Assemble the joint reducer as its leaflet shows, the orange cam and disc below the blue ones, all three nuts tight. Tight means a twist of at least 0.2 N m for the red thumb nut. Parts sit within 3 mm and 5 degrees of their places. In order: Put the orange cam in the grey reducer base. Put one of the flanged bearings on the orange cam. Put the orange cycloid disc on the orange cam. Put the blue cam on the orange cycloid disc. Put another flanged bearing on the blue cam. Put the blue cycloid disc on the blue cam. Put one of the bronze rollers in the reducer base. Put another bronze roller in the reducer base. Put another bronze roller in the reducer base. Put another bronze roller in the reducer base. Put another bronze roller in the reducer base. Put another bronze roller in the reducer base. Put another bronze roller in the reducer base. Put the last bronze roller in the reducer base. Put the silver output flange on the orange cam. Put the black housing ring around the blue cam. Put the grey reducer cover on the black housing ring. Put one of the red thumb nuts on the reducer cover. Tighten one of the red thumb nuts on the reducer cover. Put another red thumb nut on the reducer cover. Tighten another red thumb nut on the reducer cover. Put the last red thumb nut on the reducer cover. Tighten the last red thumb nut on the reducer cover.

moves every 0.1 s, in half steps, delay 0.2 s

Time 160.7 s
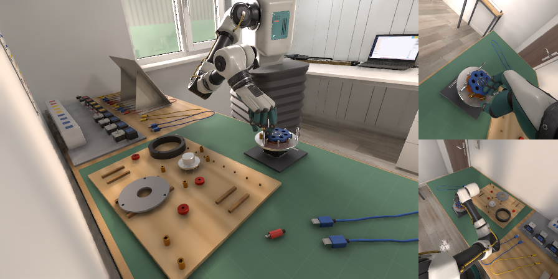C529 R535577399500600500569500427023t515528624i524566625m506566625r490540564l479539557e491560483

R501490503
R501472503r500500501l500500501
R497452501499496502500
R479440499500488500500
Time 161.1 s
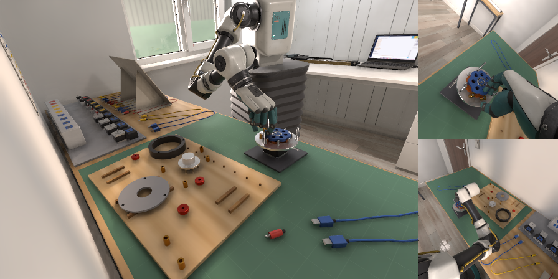C529 R535575399500600501569500427023t515528624i524566625m506566625r490540566l479539559e490560482

R453440495500480500500
R421460490500476500500
R401484486500474500500
R393504488501474498500
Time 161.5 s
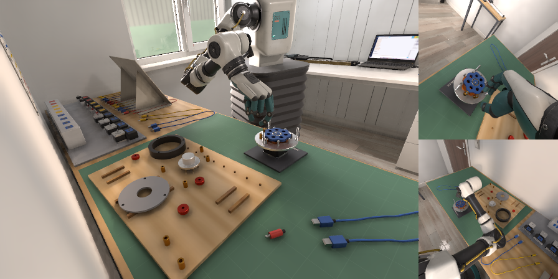C529 R526565397499600500577501436023t515528624i524566625m506566625r490540566l478539560e478545480

R398514487499474497500
R412526489498476499500
R424534491499478502500
R441538493500480500500
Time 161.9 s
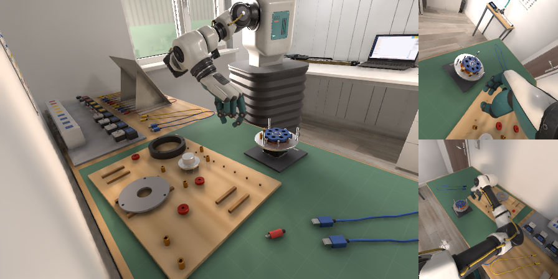C529 R507567395500600500586500450023t515528624i524566625m506566625r490540566l478539560e470533481

R455538496500484500500
R467534498500486500500
R478526500499490502500
R489512500
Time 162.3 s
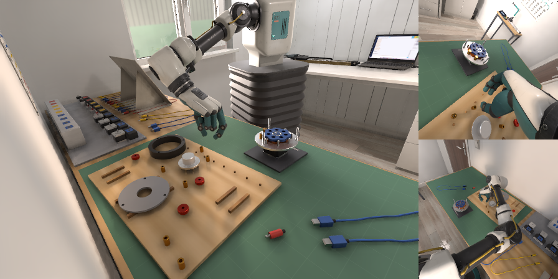C529 R495575393501600500592499461023t515528624i524566625m506566625r490540566l478539560e473536478

hold
hold
hold
hold
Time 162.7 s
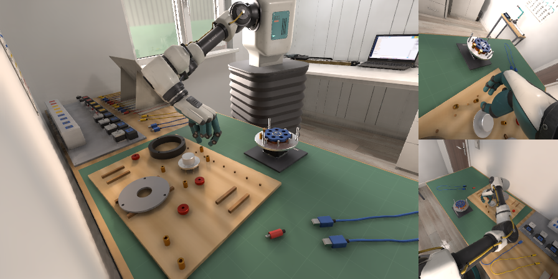C529 R493578392500600500593500464023t515528624i524566625m506566625r490540566l478539560e474537478

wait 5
R501500503500516500500
R501502503500530500500
R501504503500538500500
R501502503500538500500
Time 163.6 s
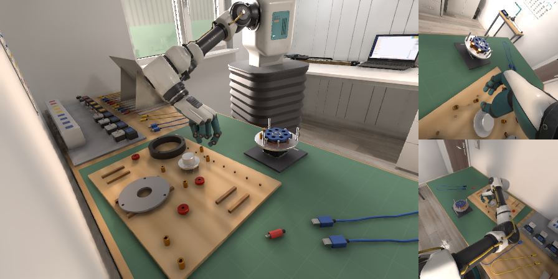C529 R493579392500600500589500455023t515528624i524566625m506566625r490540566l478539560e471536480

R502504501500538500500
R502504501500538500500
R504506501500538500500
R503504503499538502500
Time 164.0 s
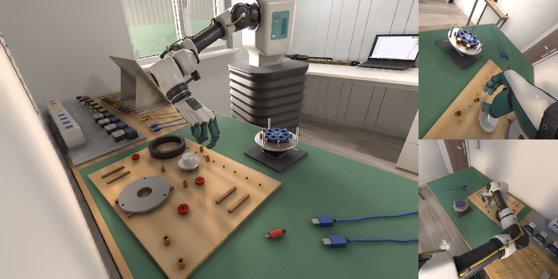C529 R493581392500600501571500430023t515528624i524566625m506566625r490540566l478539560e466531486

R501504503499538502500
R501506503500536500500
R504520501498524499500
R504530501498512499500
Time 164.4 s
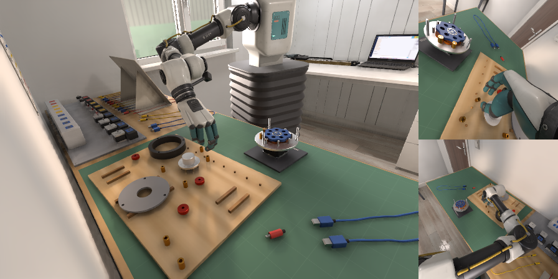C529 R493583393500600501551501414023t515528624i524566625m506566625r490540566l478539560e462526490

R504536501
R500530500
R501526503
R501518503
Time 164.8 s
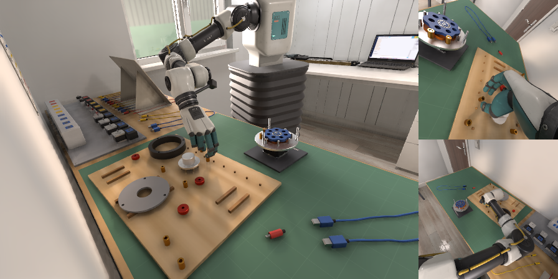C529 R493589392500600500549500413023t515528624i524566625m506566625r490540566l478539560e465534492

R503508503
R502500501
hold
hold
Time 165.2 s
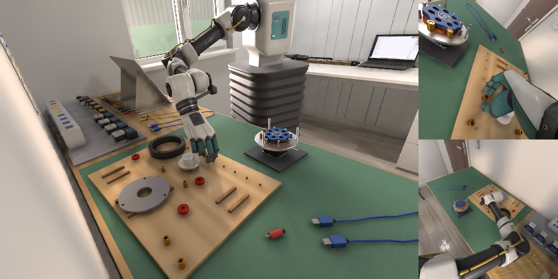C529 R493592392500600500549500413023t515528624i524566625m506566625r490540566l478539560e466537492

hold
Rt500505500i500496500m500496500
hold
Ri500496500m500496500
Rt500504500i500496500m500495500
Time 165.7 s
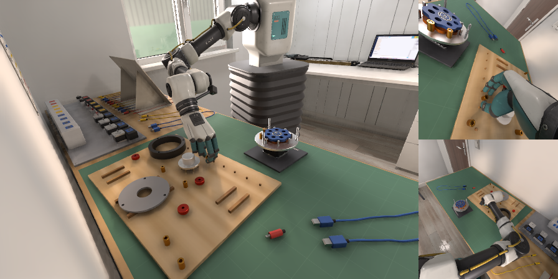C529 R493592392500600500549500413017t515531624i524563625m506563625r490540566l478539560e466537492

Rt500504500i500496500
Rt500504500i500496500m500495500
Rt500504500i500496500m500495500
Rt500504500i500496500m500495500
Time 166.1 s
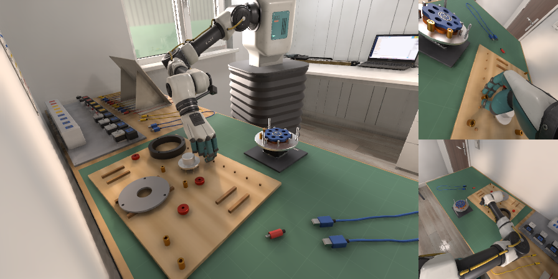C529 R493592392500600500549500413008t515536624i524559625m506558625r490540566l478539560e466537492

Rt500499500m501500500
Rt500504498i499499499m500499499r500500499
Rt501509497i498497499m500498498r500500497l501500497
Rt501509497i499498499
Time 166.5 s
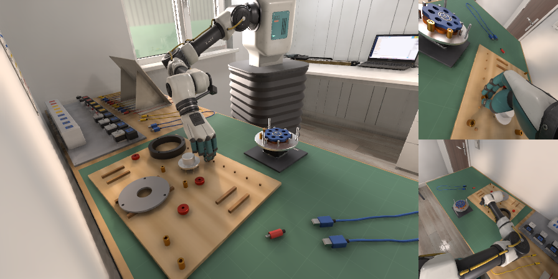C529 R493592392500600500549500413005t515536624i524557625m506556625r490540566l478539560e466537492

Rt501505499r500500497
Rr500500497l500500498
R501488503l500500498
R501472503r500501497l500500498
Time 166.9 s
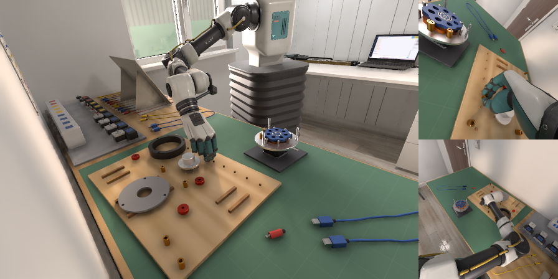C529 R493592392500600500549500413004t515538624i524557625m506555625r490540562l479539556e466537492

R502452501500498500500
R502434501500496500500i499496499m500498500l500501498
R504434501500486500500
R505440504502474501500t500505499r500501499
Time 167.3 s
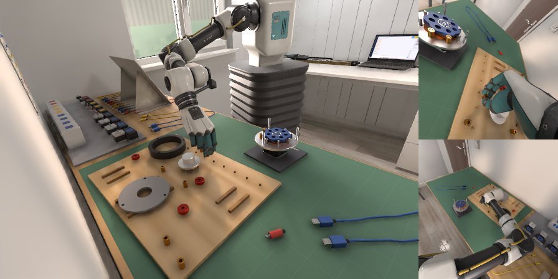C529 R493584392500600500550500413004t515538624i524557626m506555625r490541560l479540554e462528491

R511450504500466500500
R517456506500462500500
R525462507500460500500
R534466511501460498500
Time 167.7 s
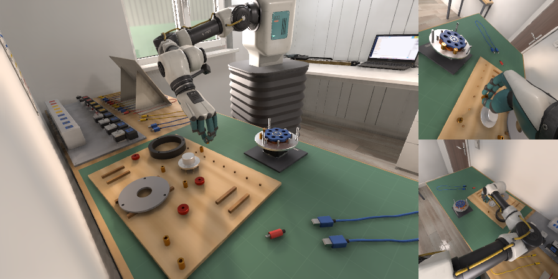C529 R495573393499600500570500429004t515537625i524557626m506555625r490542559l478540553e462521488

R538472512501462498500
R540476513500462500500
R542482514500462500500
R544484514500460500500
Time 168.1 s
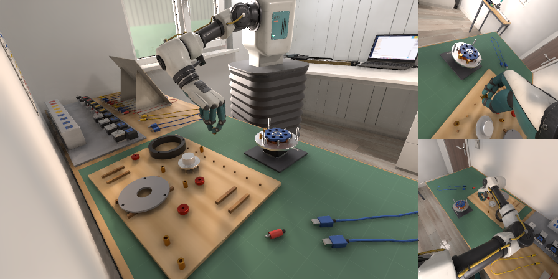C529 R503568395500600500587500451003t515538624i524557626m506555625r490542559l478540553e466529484

R542486514502462501500
R543488512502462501500
R544488512500462500500
R544488514500462500500
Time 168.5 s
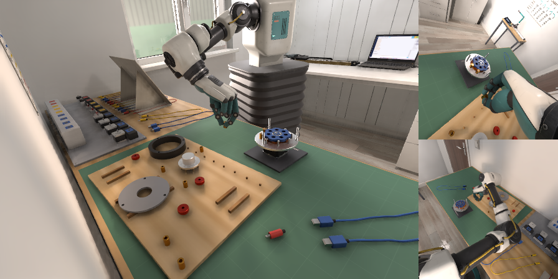C529 R510566397500600500596500473003t515538624i524557626m506555625r490542559l478540553e475537477

R551488517500468500500
R571488522500478500500
R590486527500488500500
R600488531
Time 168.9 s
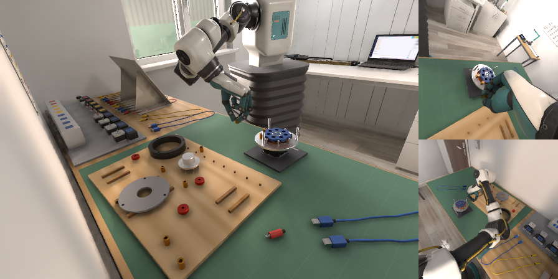C529 R521564400500600500600500495003t515538624i524557626m506555625r490542559l478540553e483543471

R600492531
R592502528
R573516521
R552532515
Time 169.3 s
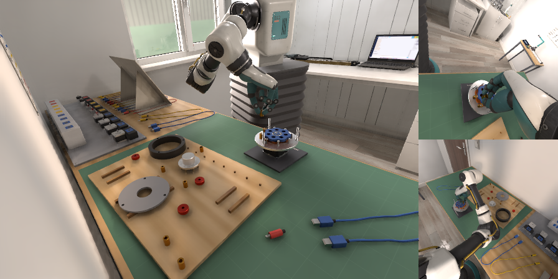C529 R543564406500600500600500497003t515538624i524557626m506555625r490542559l478540553e495553470

R530538511t502505498i499496498m500500499
R514536507
R503524503
R499512502
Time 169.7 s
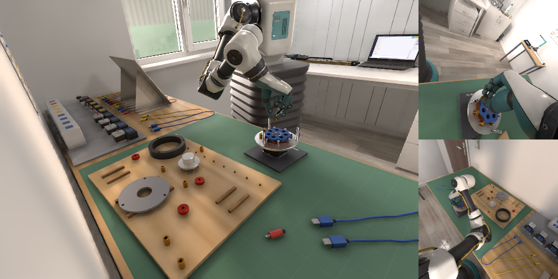C529 R548571408500600500600500497003t515538624i524557625m506555625r490542559l478540553e502559472

hold
hold
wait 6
Rt500504499i499495499m500500501
hold
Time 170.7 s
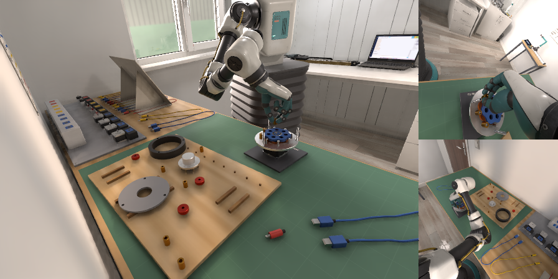C529 R548573408500600500600500497003t516538624i524557625m506555624r490542559l478540553e502560473

hold
hold
Rm500499499
hold
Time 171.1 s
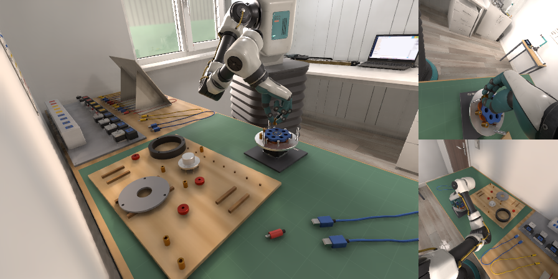C529 R548573408500600500600500497003t515538624i524557626m506555625r490542559l478540553e502560473

hold
R501498503
R501504503
R500508500
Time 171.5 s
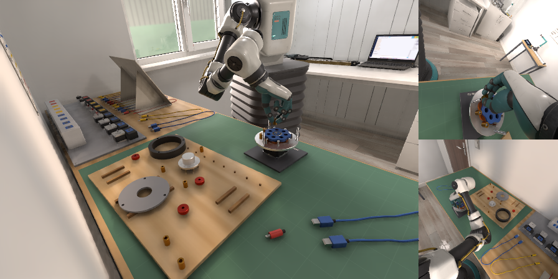C529 R548573408500600500600500497003t515538624i524557626m506555625r490542559l478540553e502560473

R502508501
R502504501
R501502503
R501502503
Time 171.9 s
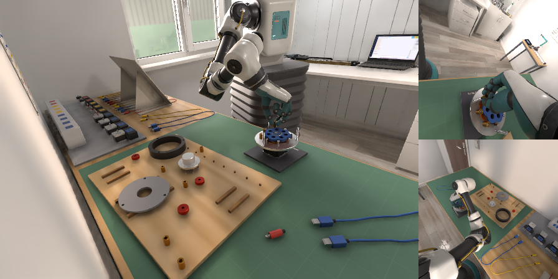C529 R548575408500600500600500497003t515538624i524557626m506555625r490542559l478540553e502561473

R501502503
R501502503
R501502503t501506498i499495498
R501502503
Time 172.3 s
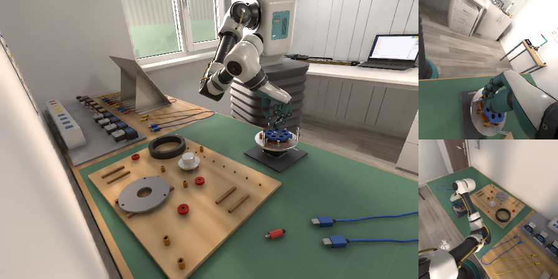C529 R548576408500600500600500497003t515538624i524557626m506555625r490542559l478540553e502561474

Rt501505499
hold
Rt500505499
Rt501507498r500501499l500501499
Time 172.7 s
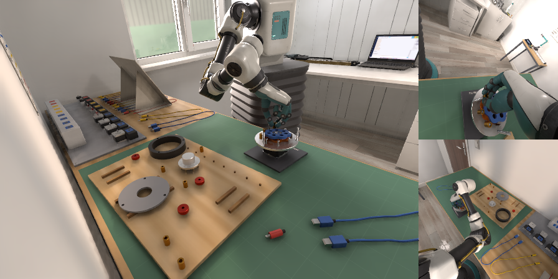C529 R548577408500600500600500497003t515538624i524556625m506555624r490542559l478540553e502561474

Rt501508497i498494498m500499500r500501498
Rt501505498i499496498r500500499
Rt500501500i500499500m500499500r500499500l500499500
Rt500498501i500501500m500501500r500499501l500499501
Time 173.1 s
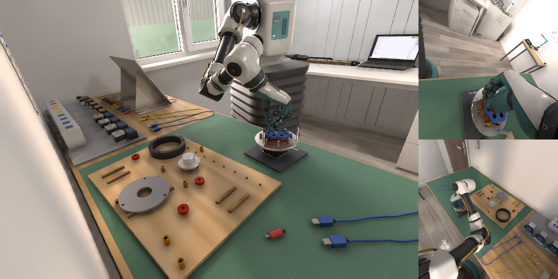C529 R548577408500600500600500497002t515539624i524557625m506555625r490542557l478541552e502561474

Rt500496500i500503500m500504500
Rt500494500i500505500m500507500r500500501
Rt500490500i500509500m500511501r500499504l500500502
Rt500493500i499507500r500499504l500500503
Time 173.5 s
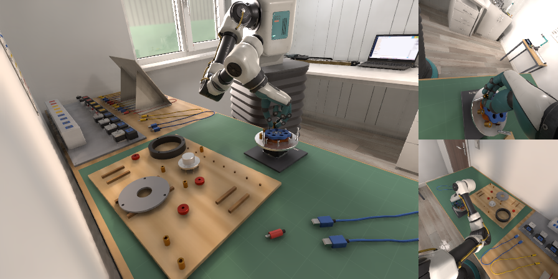C529 R548577408500600500600500497012t515533624i525561625m506559625r490541559l478540553e502561474

Ri499503500m500505500r500499504l500500503
Rr500500504l500500503
Rr500500502
Rr500500503l501499503
